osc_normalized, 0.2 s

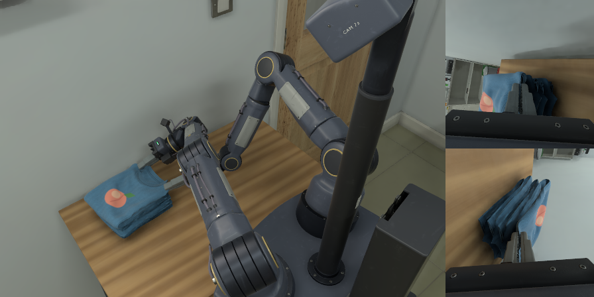R 533 25 88, 53 76 -38, 0 45 89, 3. L 671 21 88, 44 74 -51, 0 -57 -82, 3. Base. Camera -217 541 1105, 50 -52 -69, -73 -68 -2

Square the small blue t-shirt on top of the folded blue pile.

[0.001, -0.002, 0.007, 0.003, 0.005, 0.000, 0.67, -0.002, 0.001, 0.005, 0.000, 0.000, 0.000, 0.63, 0.000, 0.000, 0.000]
